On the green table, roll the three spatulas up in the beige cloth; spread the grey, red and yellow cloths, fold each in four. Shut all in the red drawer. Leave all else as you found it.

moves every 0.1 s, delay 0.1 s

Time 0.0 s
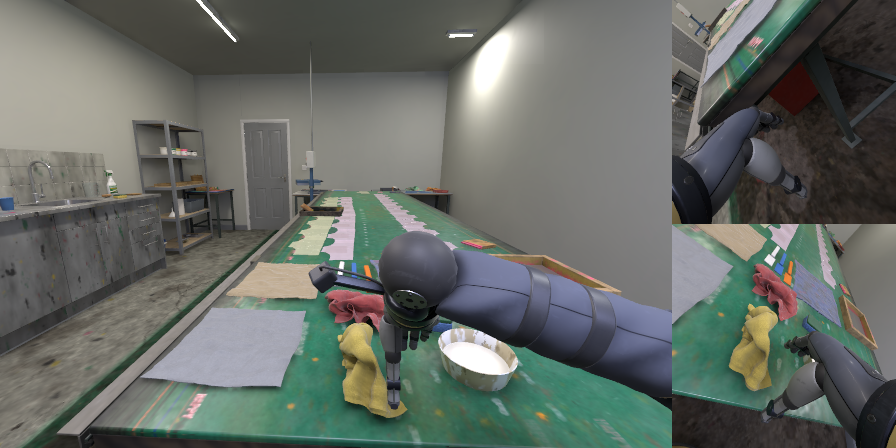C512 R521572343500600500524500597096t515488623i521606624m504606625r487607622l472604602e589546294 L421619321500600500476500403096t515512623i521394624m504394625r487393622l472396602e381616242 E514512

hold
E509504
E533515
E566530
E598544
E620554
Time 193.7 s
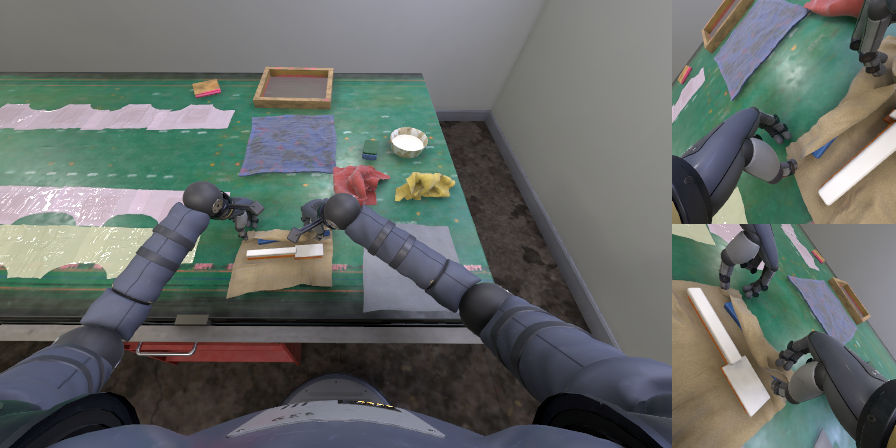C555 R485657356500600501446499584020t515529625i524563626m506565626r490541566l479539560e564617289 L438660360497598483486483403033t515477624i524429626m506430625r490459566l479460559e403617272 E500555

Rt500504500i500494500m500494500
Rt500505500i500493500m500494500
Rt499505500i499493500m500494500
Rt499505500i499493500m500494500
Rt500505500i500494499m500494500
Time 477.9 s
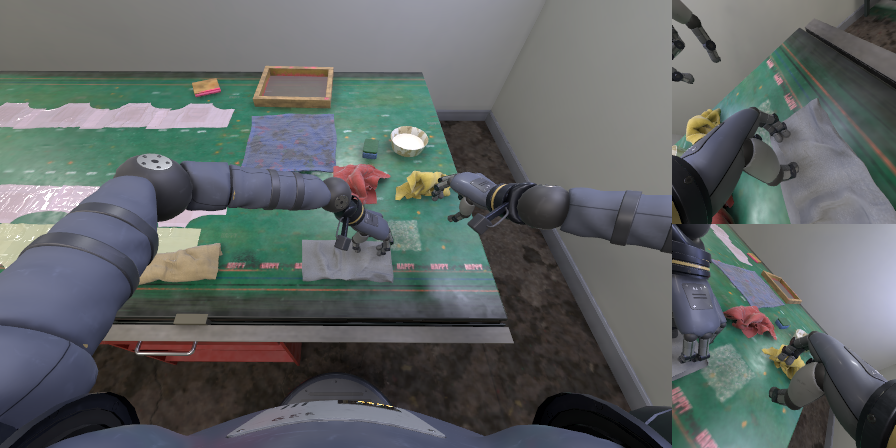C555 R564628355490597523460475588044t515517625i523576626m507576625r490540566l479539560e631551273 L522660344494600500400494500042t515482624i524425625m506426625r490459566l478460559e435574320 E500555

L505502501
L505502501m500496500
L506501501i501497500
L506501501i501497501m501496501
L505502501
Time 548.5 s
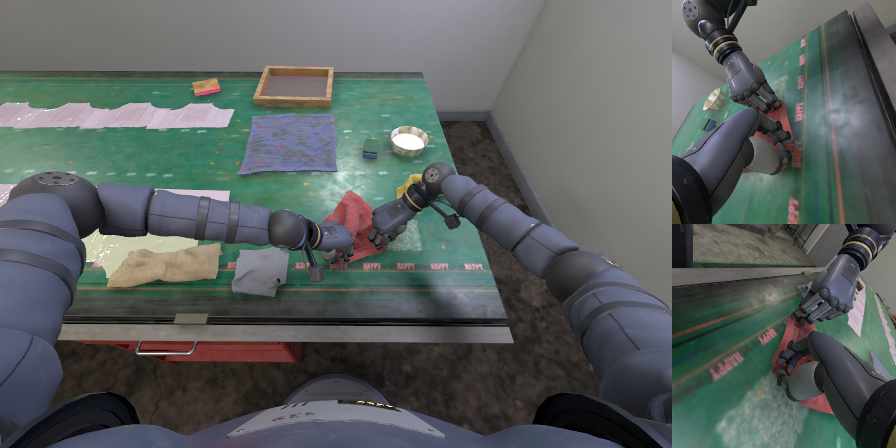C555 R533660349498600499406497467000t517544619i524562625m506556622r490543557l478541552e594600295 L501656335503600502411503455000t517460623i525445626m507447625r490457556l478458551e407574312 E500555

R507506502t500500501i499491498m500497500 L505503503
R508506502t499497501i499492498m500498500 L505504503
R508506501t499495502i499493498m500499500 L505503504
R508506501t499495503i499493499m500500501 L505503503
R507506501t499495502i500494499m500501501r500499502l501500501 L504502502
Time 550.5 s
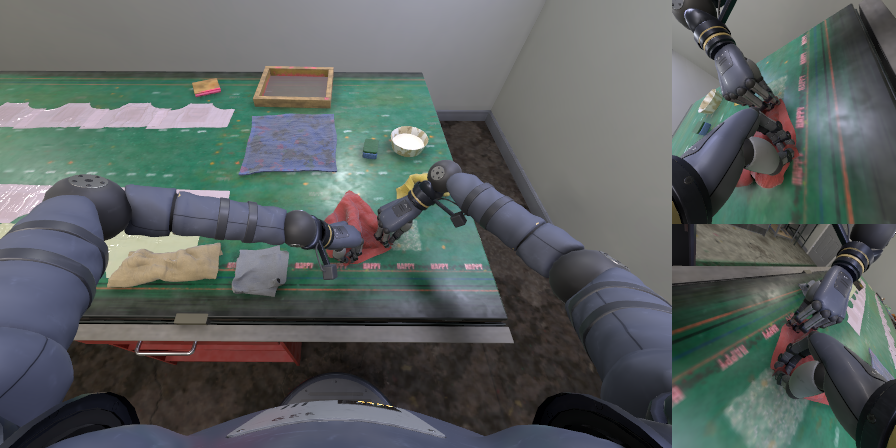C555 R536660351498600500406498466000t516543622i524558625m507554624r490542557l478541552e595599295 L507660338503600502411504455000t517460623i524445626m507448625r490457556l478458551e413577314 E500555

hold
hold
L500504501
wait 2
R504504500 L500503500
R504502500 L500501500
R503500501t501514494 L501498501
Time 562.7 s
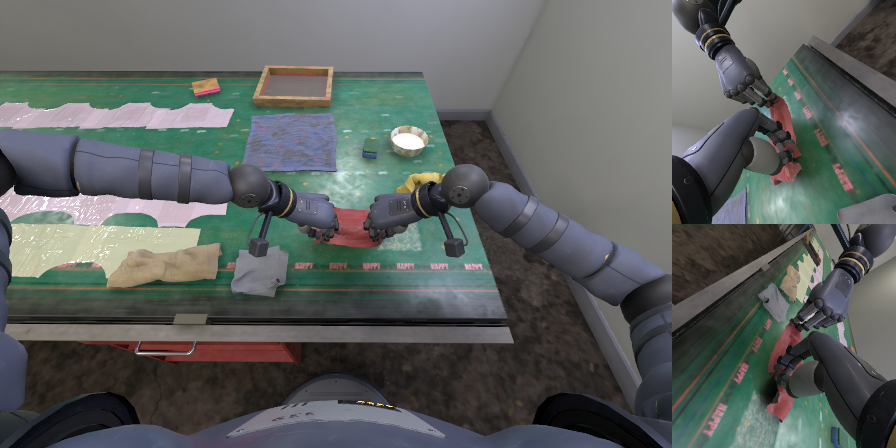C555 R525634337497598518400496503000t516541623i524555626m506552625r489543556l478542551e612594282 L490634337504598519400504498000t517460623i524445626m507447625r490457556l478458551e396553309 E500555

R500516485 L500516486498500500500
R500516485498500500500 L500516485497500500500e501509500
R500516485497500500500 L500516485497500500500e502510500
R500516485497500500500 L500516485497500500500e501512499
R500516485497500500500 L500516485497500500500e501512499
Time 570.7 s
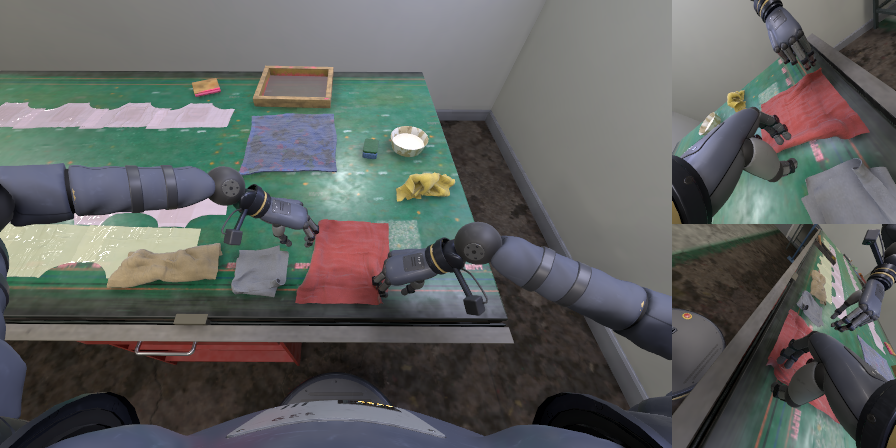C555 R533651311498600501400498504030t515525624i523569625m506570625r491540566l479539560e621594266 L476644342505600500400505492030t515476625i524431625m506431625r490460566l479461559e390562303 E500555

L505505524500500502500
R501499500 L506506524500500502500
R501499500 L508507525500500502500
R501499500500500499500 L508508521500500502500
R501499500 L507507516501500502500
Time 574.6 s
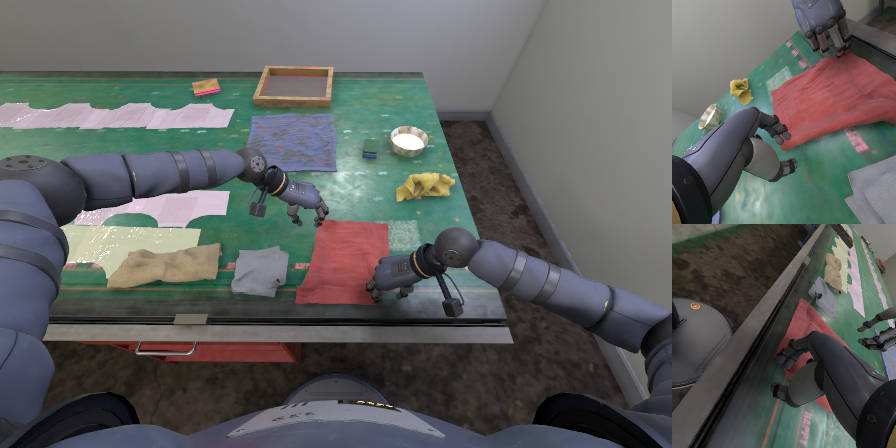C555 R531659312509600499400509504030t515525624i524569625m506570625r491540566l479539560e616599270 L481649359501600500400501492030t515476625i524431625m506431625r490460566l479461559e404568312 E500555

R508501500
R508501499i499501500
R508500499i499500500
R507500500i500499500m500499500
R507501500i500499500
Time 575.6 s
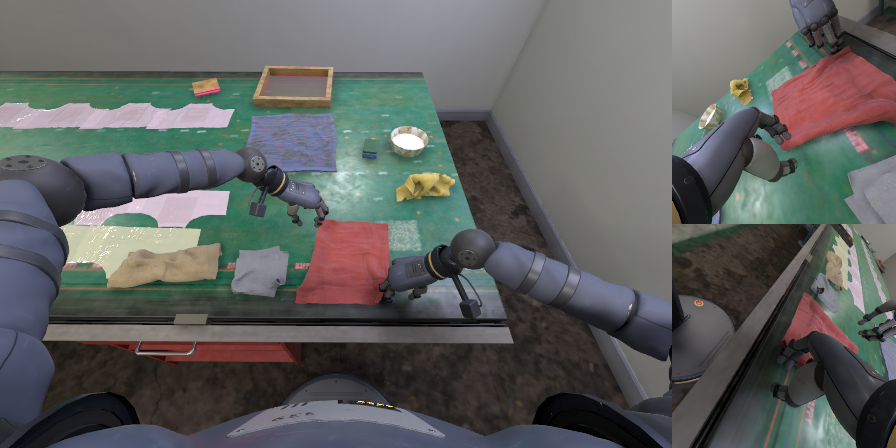C555 R539660311508600499400508504030t515525624i524571626m506569626r491540566l479539560e621595266 L481649359501600500400501492030t515476625i524431625m506431625r490460566l479461559e404568312 E500555

R507502500i500498499
R504502500
Ri500497499
Ri500499500
R500500500500500500500
R500496500i500501500m501500499
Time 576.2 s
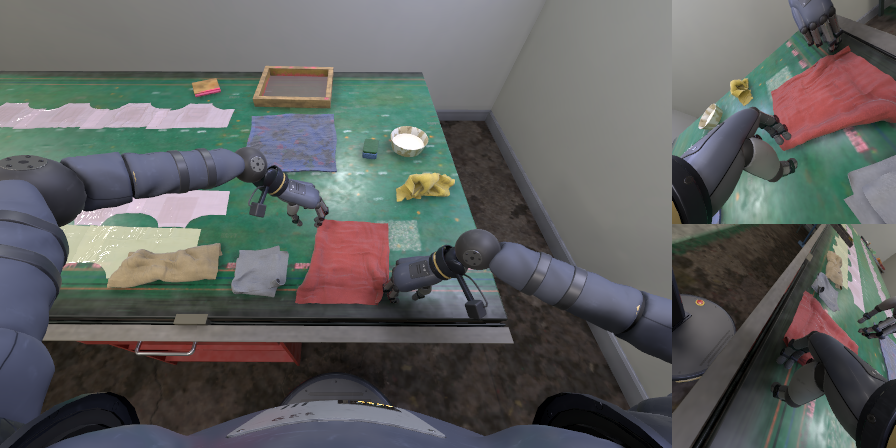C555 R541660311508600499400508504029t515525624i524569625m506569626r491540566l479539560e621594266 L481649359501600500400501492030t515476625i524431625m506431625r490460566l479461559e404568312 E500555

R500491500
R499485500500500499500
R498480499
R497482499
R496488500
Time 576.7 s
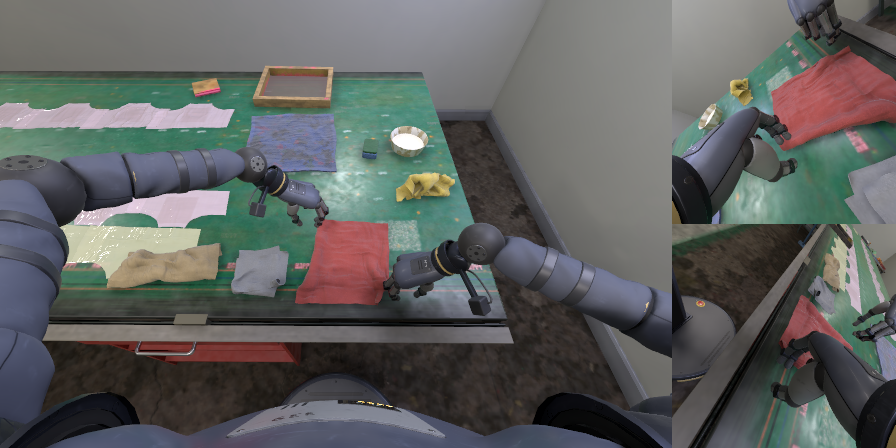C555 R540654311509600499400509504030t515525624i524569625m507569625r491540566l479539560e622592266 L481649359501600500400501492030t515476625i524431625m506431625r490460566l479461559e403567312 E500555

R493494500500500500500
R490498500
R486500499
R483500499
R479500499
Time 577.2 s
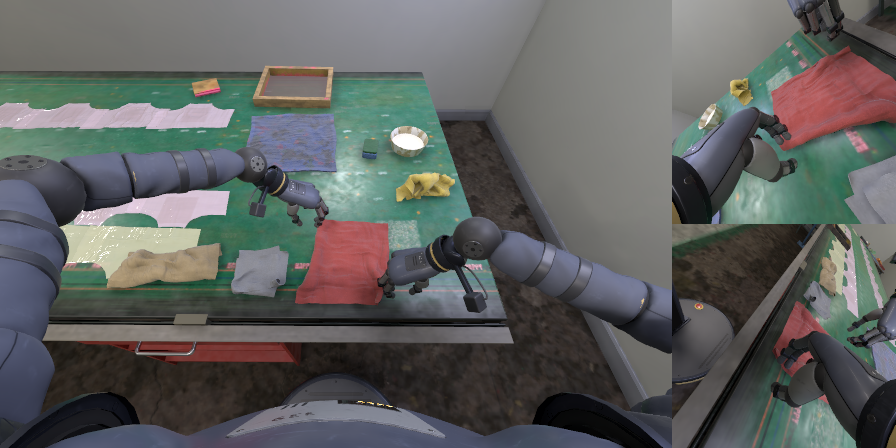C555 R536650311509600499400509504030t515525624i524569625m507569625r491540566l479539560e620593269 L481649359501600500400501492030t515476625i524431625m506431625r490460566l479461559e403567312 E500555

R476500499
R477500499
R481500500
R488500500
hold
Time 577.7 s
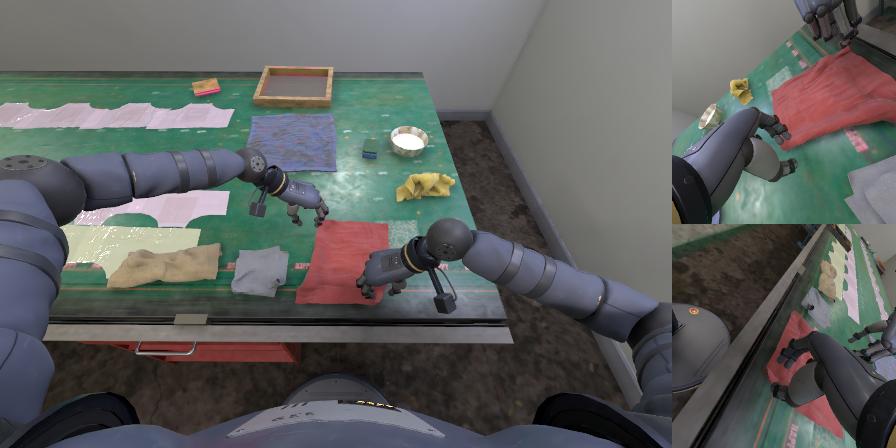C555 R524650311509600499400509504030t515525624i524569625m507569625r491540566l479539560e613600274 L481649359501600500400501492030t515476625i524431625m506431625r490460566l479461559e404567312 E500555

hold
R500500500
R498504500
R496509501
R497514501
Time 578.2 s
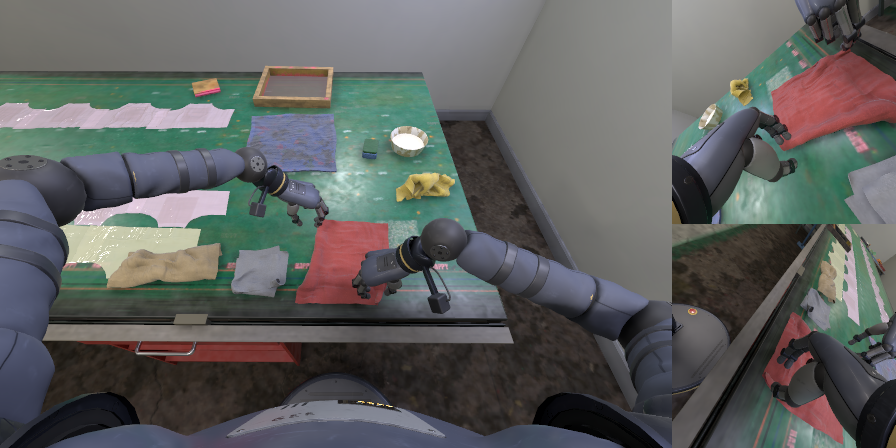C555 R522651311509600499400509504030t515525624i524569625m507569625r491540566l479539560e611601275 L481649359501600500400501492030t515476625i524431625m506431625r490460566l479461559e403568312 E500555

R499516500501500500500
R503514500
R506510499
R505505500
hold
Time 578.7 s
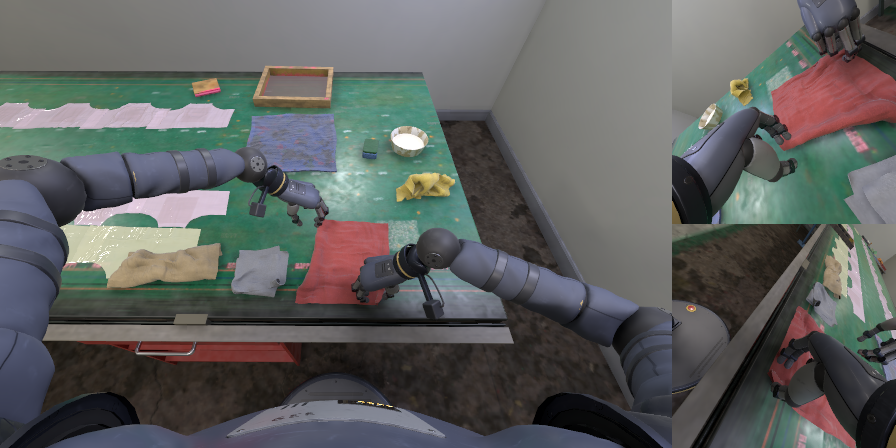C555 R523658311509600500401509504030t515525624i524569625m507569625r491540566l479539560e611603273 L481649359501600500400501492030t515476625i524431625m506431625r490460566l479461559e404568312 E500555

R500500500
hold
hold
R502500500
R505500500
R508500499
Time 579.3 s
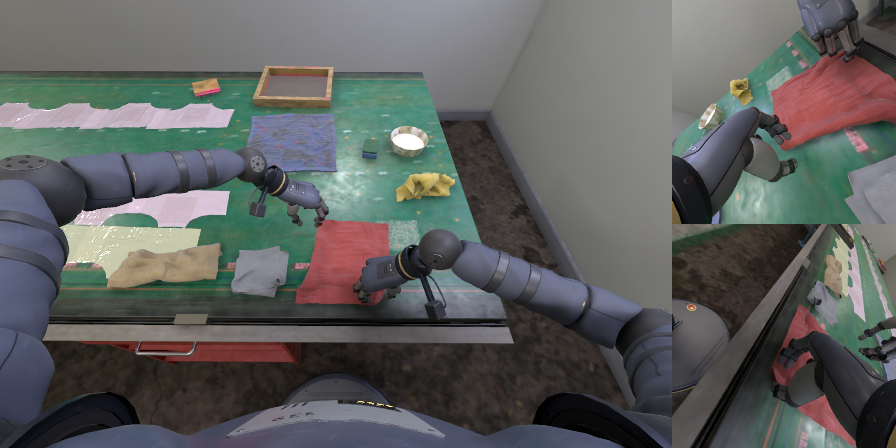C555 R524659311509600500400509504030t515525624i524569625m507569625r491540566l479539560e611603273 L481649359501600500400501492030t515476625i524431625m506431625r490460566l479461559e404568312 E500555

R509501499499500501500
R510501500
R510500500
R510500499
R510500499
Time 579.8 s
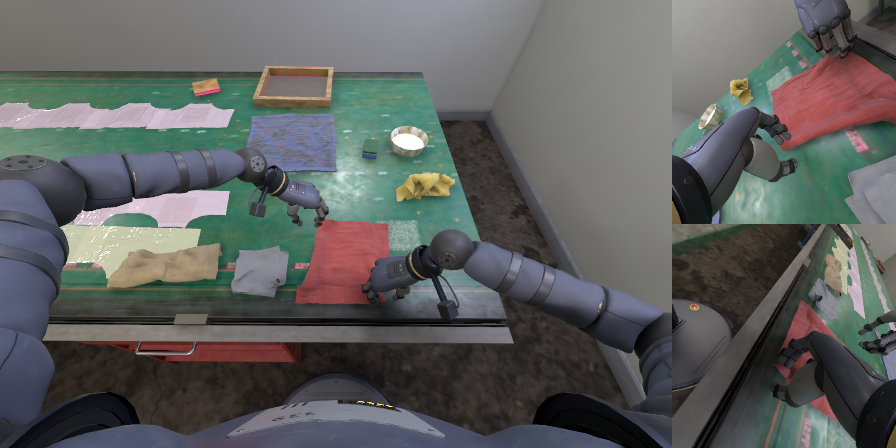C555 R529659311508600499400508504030t515525624i524569625m507569625r491540566l479539560e615600270 L481649359501600500400501492030t515476625i524431625m506431625r490460566l479461559e403567312 E500555

R510500500
R510500500
R511500500
R510500499
R510500499
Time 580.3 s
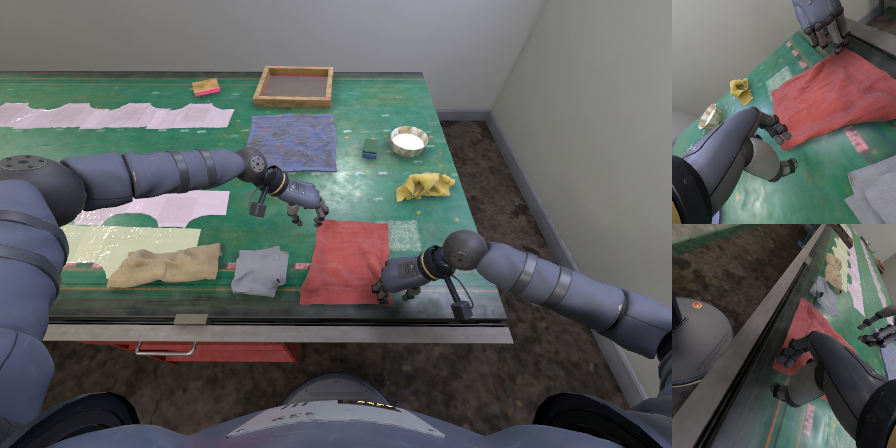C555 R535659311508600499400508504030t515525624i524569625m507569625r491540566l479539560e618597268 L481649359501600500400501492030t515476625i524431625m506431625r490460566l479461559e404567312 E500555

R510500499
R510500499
R510500500
R508500500
R506500500
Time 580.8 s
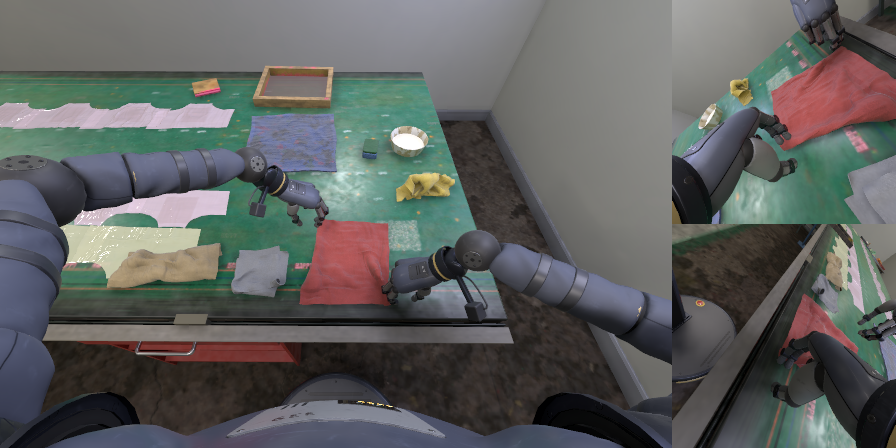C555 R540659310508600499400508504030t515525624i524569625m507569625r491540566l479539560e621594265 L481649359501600500400501492030t515476625i524431625m506431625r490460566l479461559e403568312 E500555

hold
hold
hold
R501490502
R503480505
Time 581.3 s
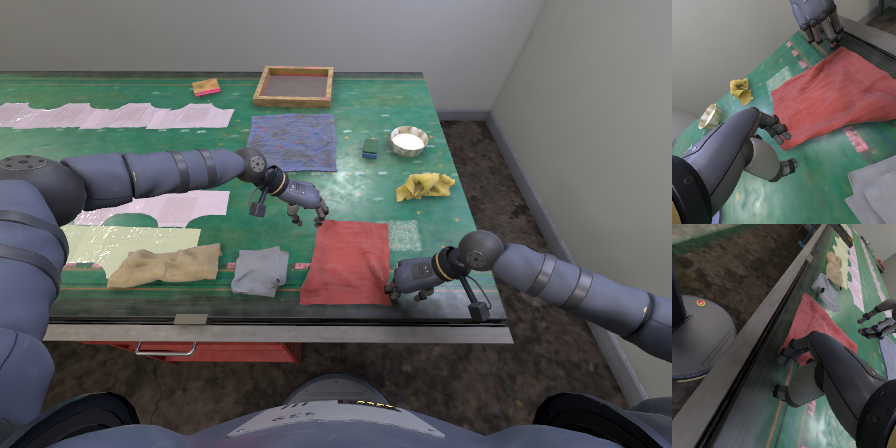C555 R541659310508600499400508504030t515525624i524569625m507569625r491540566l479539560e622593265 L481649359501600500400501492030t515476625i524431625m506431625r490460566l479461559e404567312 E500555

R503479510
R502483515500500499500
R500488523
R498493530
R496497535
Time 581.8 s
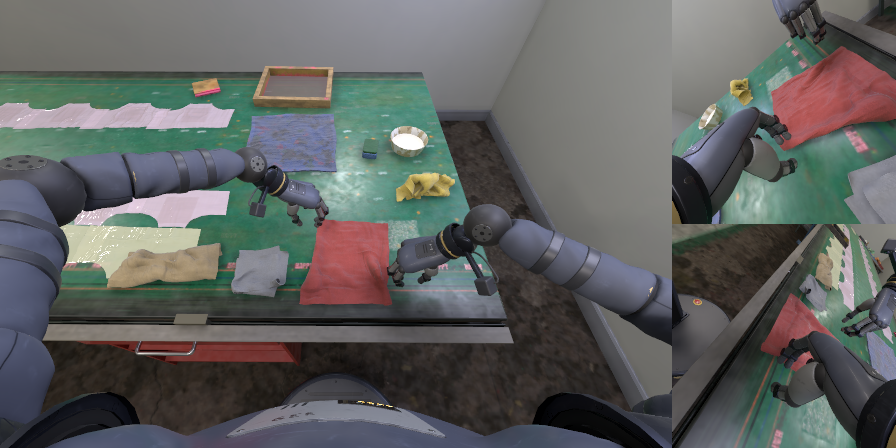C555 R542649319509600499400509504030t515525624i524569625m507569625r491540566l479539560e622591269 L481649359501600500400501492030t515476625i524431625m506431625r490460566l479461559e403568312 E500555

R496497538
R496498541
R495498542
R495498540
R495500538
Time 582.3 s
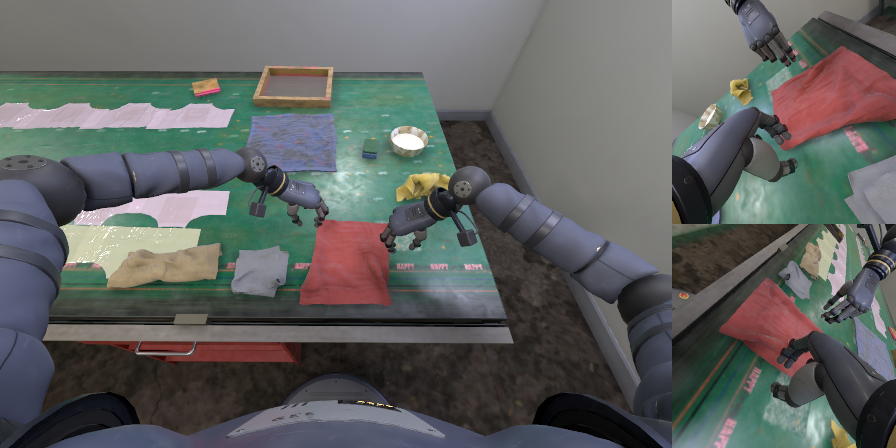C555 R540648341509600499400509504030t515525624i524569625m507569625r491540566l479539560e612594282 L481649359500600500400500492030t515476625i524431625m506431625r490460566l479461559e403567312 E500555

R495506535
R496511531
R496513524
R497513517
R499508509
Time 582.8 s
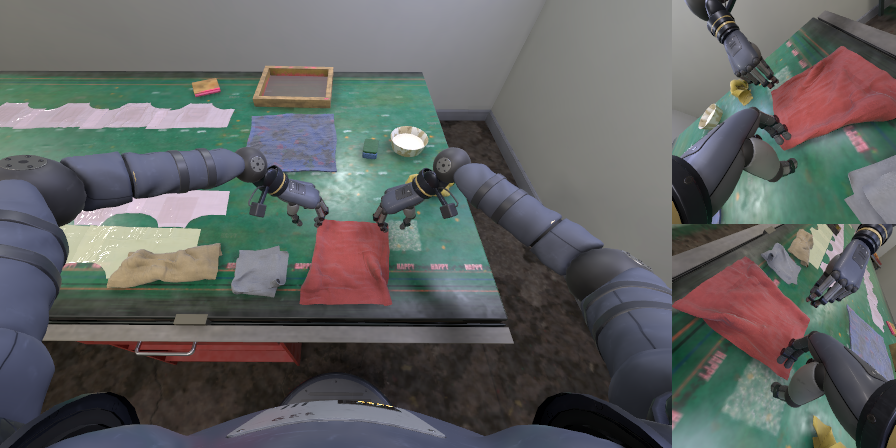C555 R538653358509600499400509504030t515525624i524569625m507569625r491540566l479539560e599596293 L481649359501600500400501492030t515476625i524431625m506431625r490460566l479461559e404567312 E500555

hold
hold
hold
R500505500
R500509501501500500500
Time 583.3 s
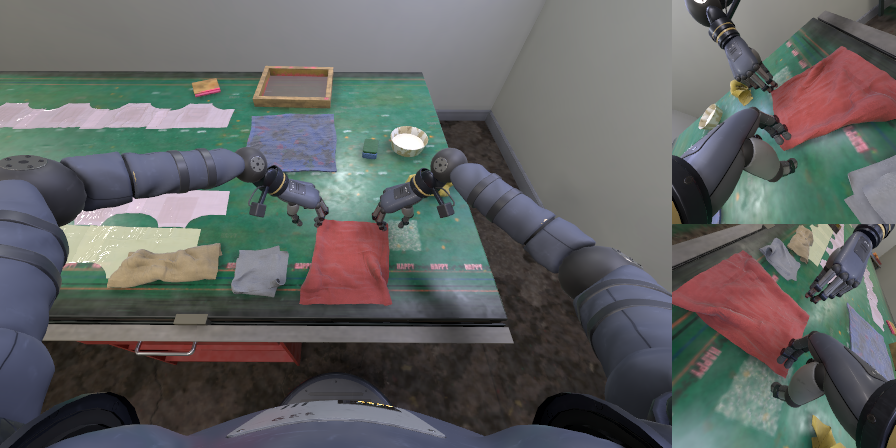C555 R538654360509600500400509504030t515525624i524569625m507569625r491540566l479539560e597597295 L481649359501600500400501492030t515476625i524431625m506431625r490460566l479461559e403568312 E500555

R500511501
R500510501e499500501
hold
R501501500
hold
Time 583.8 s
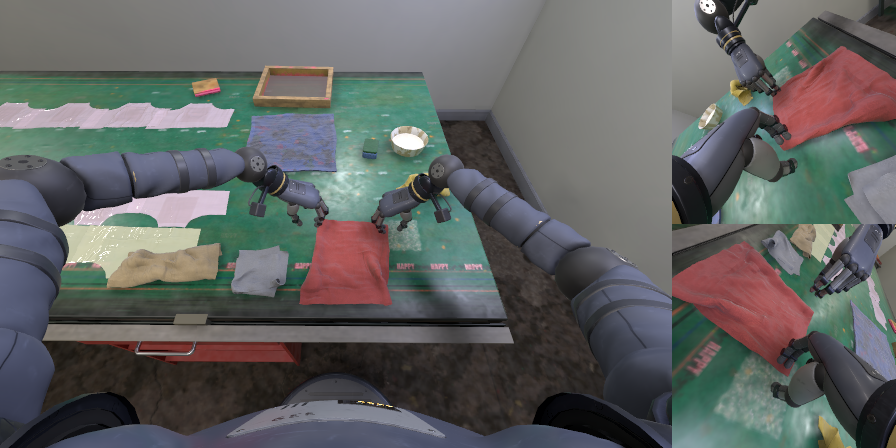C555 R538659360509600500400509504030t515525624i524569625m507569625r491540566l479539560e596597295 L481649359501600500400501492030t515476625i524431625m506431625r490460566l479461559e403567312 E500555

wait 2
R500501500
R500502500
R500503500
R500503500
R500503500i500500501m499500501
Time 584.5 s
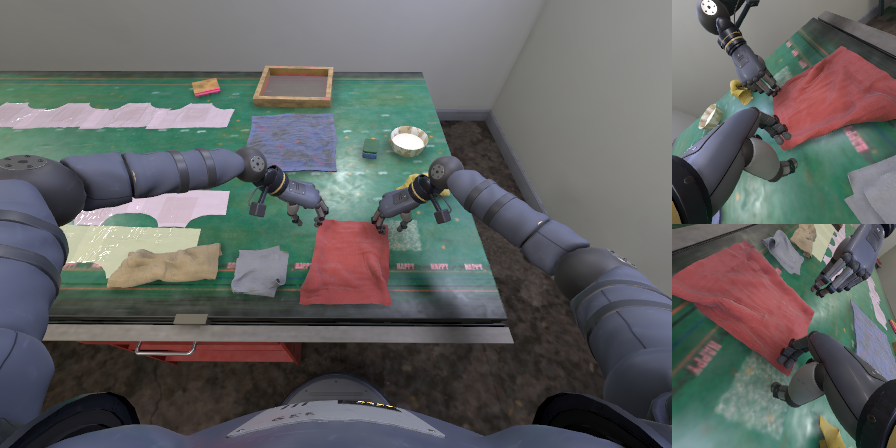C555 R538660360509600500400509504030t515525624i524569625m507569625r491540566l479539560e596598295 L481649359501600500400501492030t515476625i524431625m506431625r490460566l479461559e404567312 E500555

hold
R501503500
hold
Ri500502500m500501500
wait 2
R503503500
R506503500i501502501
R509502501
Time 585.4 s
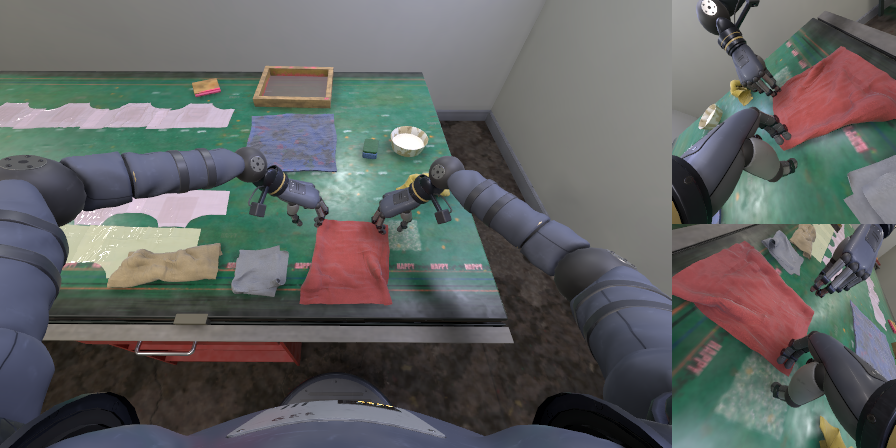C555 R538660360508600500400508504030t515525624i524570625m506570625r491540566l479539560e596598295 L481649359501600500400501492030t515476625i524431625m506431625r490460566l479461559e404567312 E500555

R512503501
R513503500
R514503500i499495499
R514503500i499493499
R513503500i498492499
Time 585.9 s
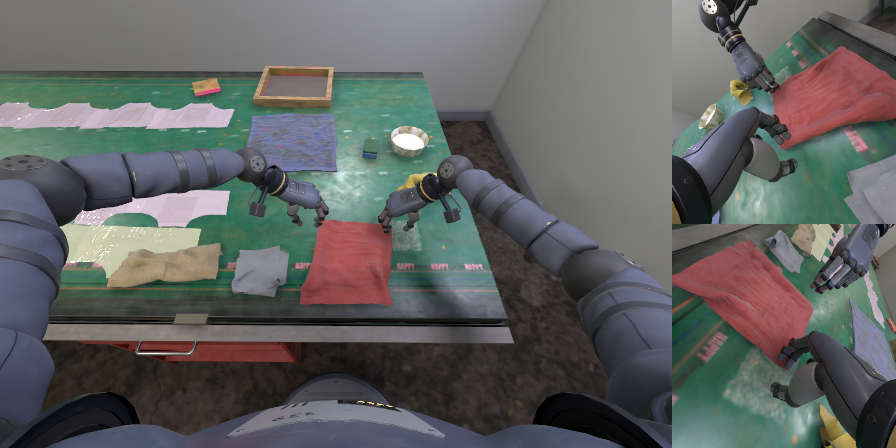C555 R543659361508600500400508504033t515525624i525574626m506570625r491540566l479539560e598597294 L481649359501600500400501492030t515476625i524431625m506431625r490460566l479461559e404567312 E500555

R512502500i498492499
R512502501i499493499
R512502501i499495499
R512502500i500496499
R512502500
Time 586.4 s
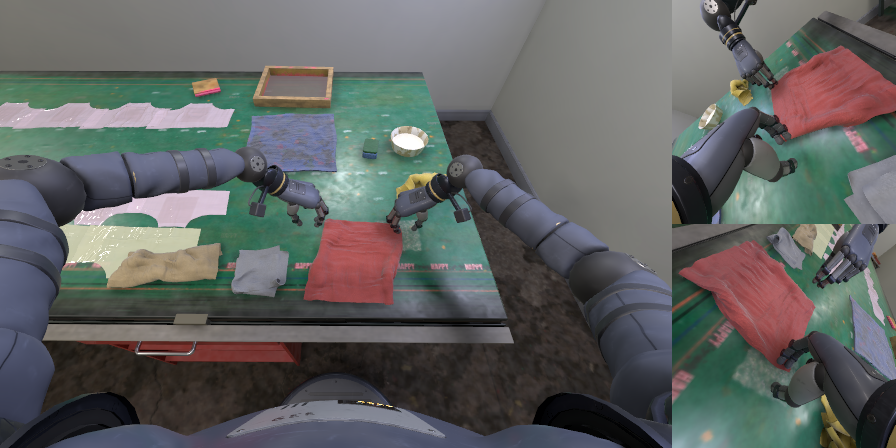C555 R549659361509600500400509504030t515524624i523568625m506570625r491540566l479539560e600596293 L481649359501600500400501492030t515476625i524431625m506431625r490460566l479461559e404567312 E500555

R511502501
R511502501i500499500m500499500
R512502500m500498500
R510502500i500503500
R508502500i500503500m500497500
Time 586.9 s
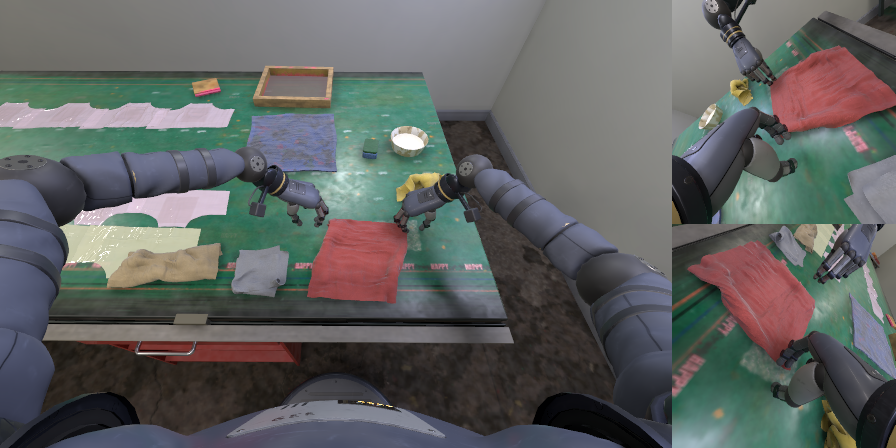C555 R554659361509600501400509504029t515524624i523566625m506571625r491540566l479539560e602596292 L481649359501600500400501492030t515476625i524431625m506431625r490460566l479461559e404567312 E500555

Ri500503500
hold
Ri500501501m500497500
hold
Rm500496500
R504503500i501501500
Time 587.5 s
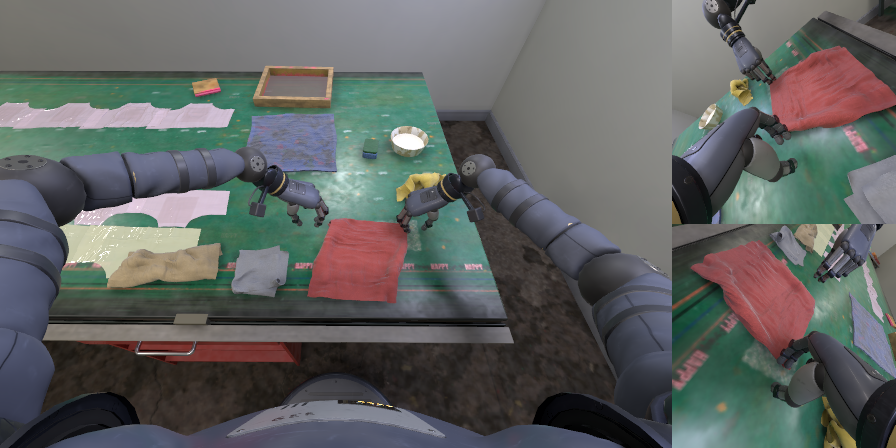C555 R555659361509600501400508504030t515525624i523569626m506569626r491540566l479539560e603596291 L481649359501600500400501492030t515476625i524431625m506431625r490460566l479461559e404567312 E500555

R506503500
R508503499m500501500
R510503499m500502500
R511503499i500496500m500502500
R512503499i499494500
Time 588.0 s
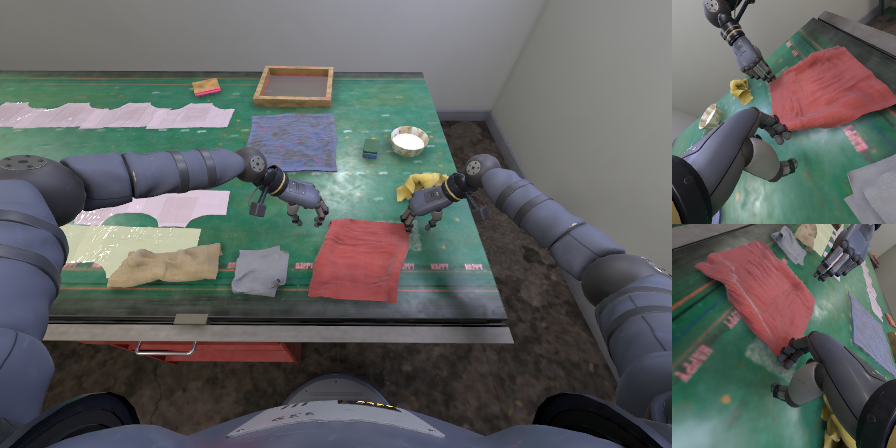C555 R558659361508600501400508504031t515525624i525574626m506568625r491540566l479539560e604595291 L481649359501600500400501492030t515476625i524431625m506431625r490460566l479461559e404567312 E500555

R512503499i499493499m500501500
R512503499i499492499
R510503500i499492499
R507502500i499493499
R505502500
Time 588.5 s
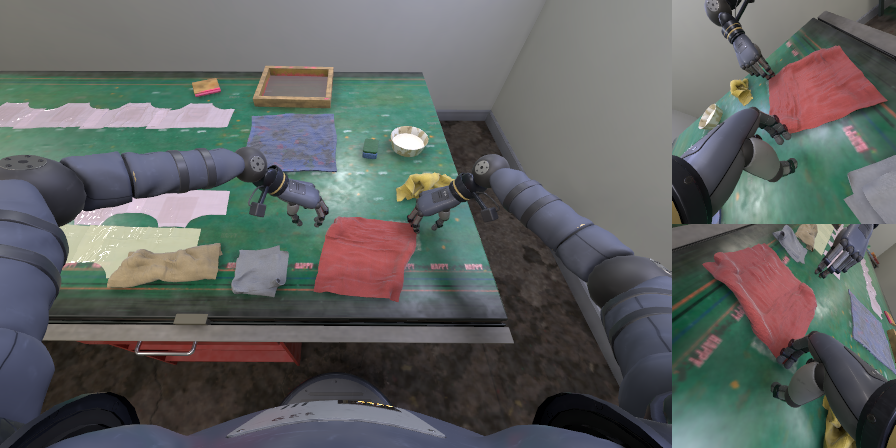C555 R563659361508600500400508504029t515525624i524568626m506569626r491540566l479539560e605595290 L481649359501600500400501492030t515476625i524431625m506431625r490460566l479461559e404567312 E500555

Ri499497499
R500501500500500500500i500503500
Ri500504501
R500500500 L501500501500500501500
R502496499i501503500 L505500504499501503500
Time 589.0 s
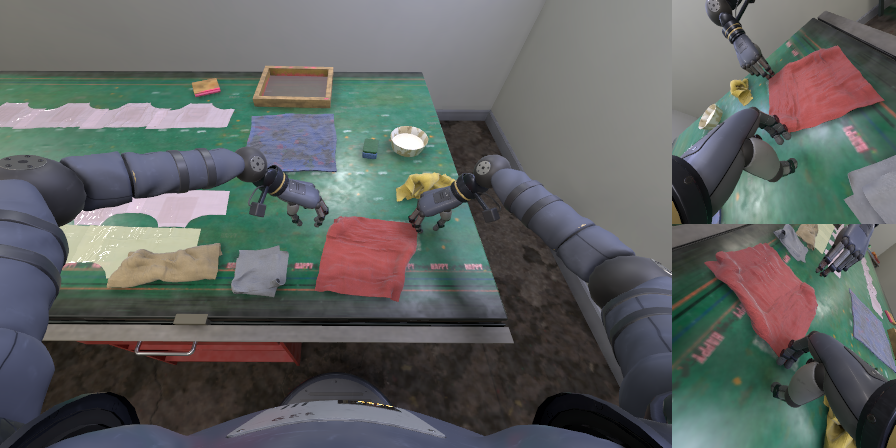C555 R564660361509600500400509504029t515525624i523567625m506569625r491540566l479539560e605595290 L481649359500600500400500492030t515476625i524431625m506431625r490460566l479461559e404567312 E500555

R503491499 L510500507499502504500
R503485499 L516501509500503505500
R502482498 L519501511500503506500
R500481496 L519502510500502504500
R499481494 L517503508
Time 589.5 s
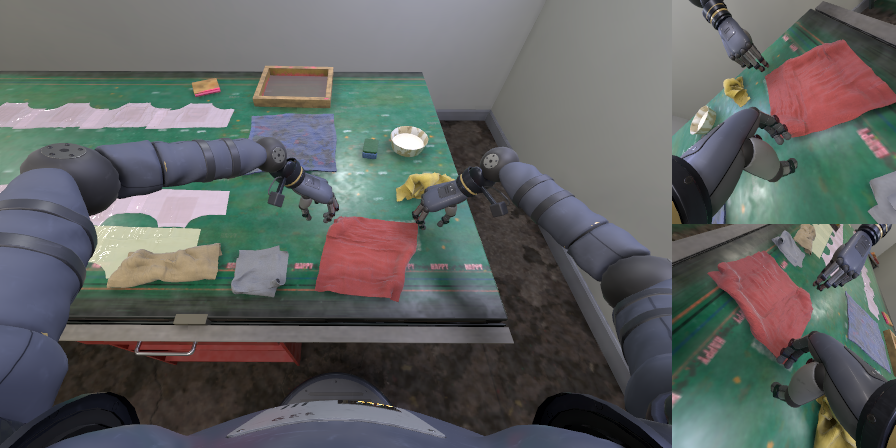C555 R564653360509600500400509504030t515525624i524570625m506569625r491540566l479539560e608593289 L488649363492600499400492496030t515476625i524431625m506431625r490460566l479461559e413567316 E500555

R495482490 L516505506
R492483487 L515506505
R492487487 L512506503e514502503
R494491489 L509505501
R497496494 L504503501
